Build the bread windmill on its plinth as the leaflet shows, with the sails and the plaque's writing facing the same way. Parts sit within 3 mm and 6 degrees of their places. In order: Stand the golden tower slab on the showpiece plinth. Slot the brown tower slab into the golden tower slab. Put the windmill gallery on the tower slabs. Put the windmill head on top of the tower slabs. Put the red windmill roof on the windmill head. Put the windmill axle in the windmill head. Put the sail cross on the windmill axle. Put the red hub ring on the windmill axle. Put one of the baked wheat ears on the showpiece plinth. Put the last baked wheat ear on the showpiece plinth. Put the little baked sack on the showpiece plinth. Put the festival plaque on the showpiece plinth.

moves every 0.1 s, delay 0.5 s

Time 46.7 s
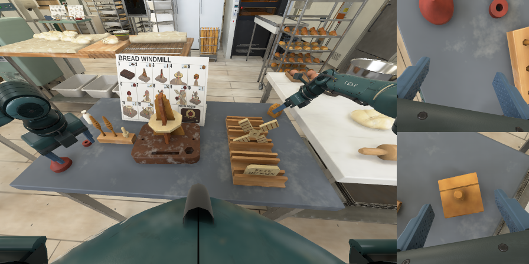C545 R606602391471586541581500558082e607540297 L402591315478597513550500587086e369537247 E500546

hold
hold
R500500500500500500460
R500500500500500500460
R500500500500500500460
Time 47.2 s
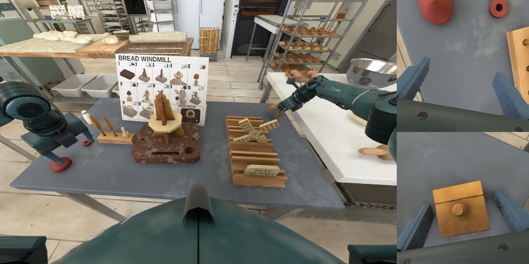C545 R604607393471587541581500558082e604543299 L402591315478597513550500587086e369537247 E500546

R500500500500500500460
R500500500500500500460
R500500500500500500460
R500500500500500500490
R500500500500500500490
R500494500500500500490
R498483500
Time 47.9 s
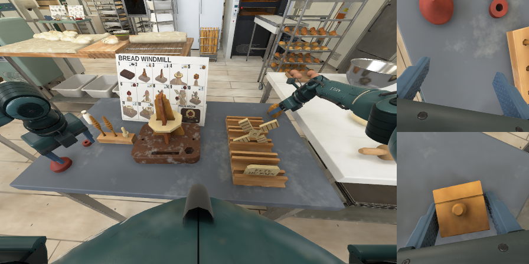C545 R604607393471586541581500558050e604543299 L402591315478597513550500587086e369537247 E500546

R490473497500501500500e510475493 Le499500500
R476472492500502500500e515467489
R464474487500503500500
R454475483500504500500e513470485
R449474482500504500500e509477488
R446474482500504501500e503479492
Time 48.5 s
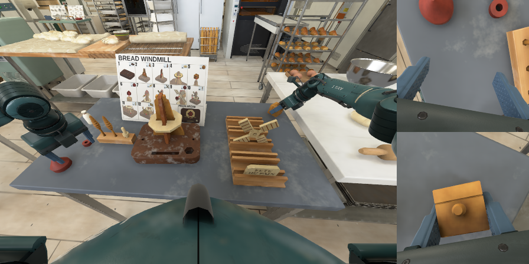C545 R603602393471587541582500558050e606537298 L402591315478597513550500587086e369537247 E500546

R445473482499505501500e498481496
R446474482499505500500e493481500
R446474482500505500500e487475502
R446475481500505501500
R447475481500506501500
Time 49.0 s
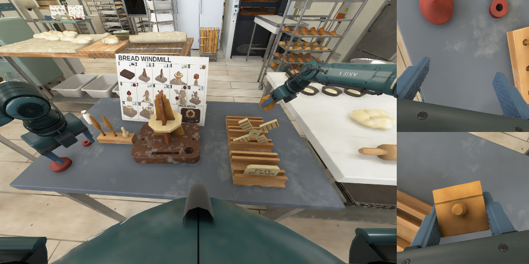C545 R580588385474586543585499552050e612522291 L402591315478597513550500587086e369538247 E500546

R447474481500507500500
R448475481500507500500
R448475481499507500500
R447475481499508500500e460473504
R446475481500509500500e457473502
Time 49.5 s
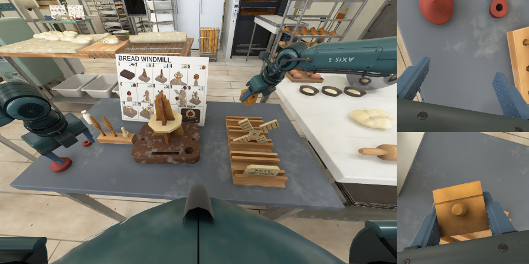C545 R550574375478586545590500544050e604509292 L402591315478597513550500587086e369538247 E500546

R447476481500509500500e456477501
R447477481500509501500e454480499
R446479481500509501500
R445481481501509500500
R445484481501510500500
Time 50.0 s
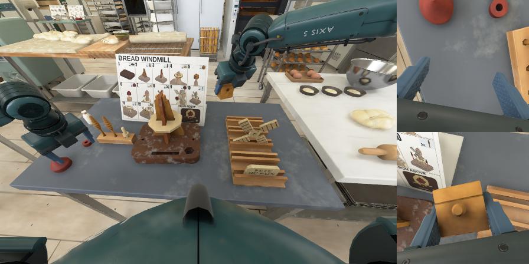C545 R521560364485587547595499530050e584494294 L402591315478597513550500587086e369537247 E500546

R448487482500510500500
R454492485500509500500
R468501490501506500500
R482507494501503501500
R493506498500501501500
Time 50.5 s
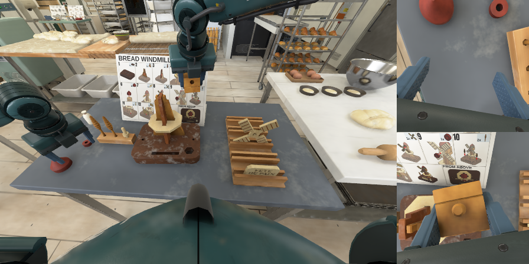C545 R491548353494587550599500513050e556486293 L402591315478597513550500587086e369538247 E500546

hold
hold
hold
R500501500
R500503500
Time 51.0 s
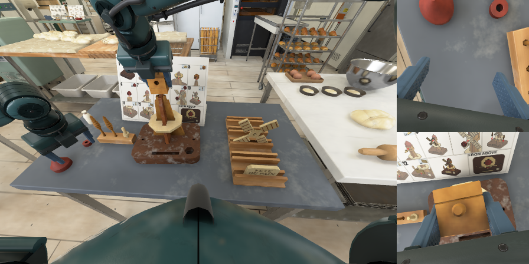C545 R473547347500586550600500500050e540488291 L402591315478597513550500587086e369538247 E500546

R499505500499500499500
R499506501
R500506501499501500500
R500505500
R500505500500500500500
R500505500
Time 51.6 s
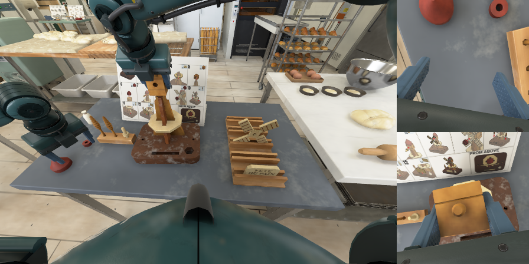C545 R472549347500587550600500501050e540489291 L402591315478597513550500587086e369538247 E500546

R500505500
R500505500
R500506500
R500506500
R500505500
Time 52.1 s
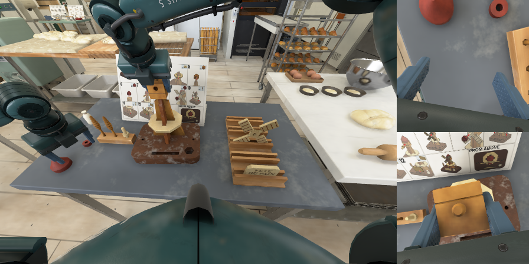C545 R472552347500587549600500500050e539490292 L402591315478597513550500587086e369538247 E500546

R500505500
R500504500
hold
hold
R500502500499500500518
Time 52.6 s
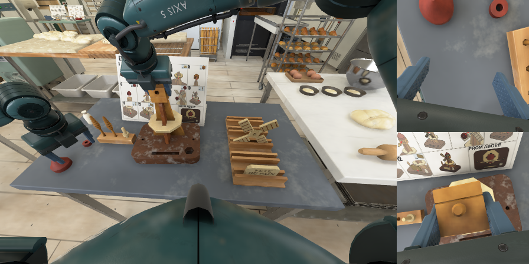C545 R472555348500587549600499500050e539491293 L402591315478597513550500587086e369538247 E500546

hold
R500501500
hold
R500497498 L498500499500501500500
R500489494 L490499498500504500500
